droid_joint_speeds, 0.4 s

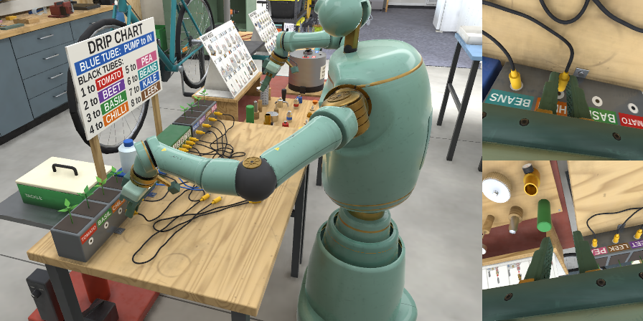R joints 122 86 -102 133 105 -92 76, 456 -360 155, 42 0 -91, 0 100 1, 30. L joints 82 63 -72 84 94 -76 42, 625 438 53, 41 -1 -91, 1 100 -1, 13. Torso joints 231. Base. Camera 75 1173 692, 26 -83 -49, -96 -29 -2

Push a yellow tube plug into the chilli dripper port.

[0.00, 0.00, 0.00, 0.00, 0.00, 0.00, 0.00, 0.73, -0.02, -0.02, 0.01, -0.02, -0.08, 0.10, 0.00, 1.00, 0.000, 0.000, 0.000, 0.000]
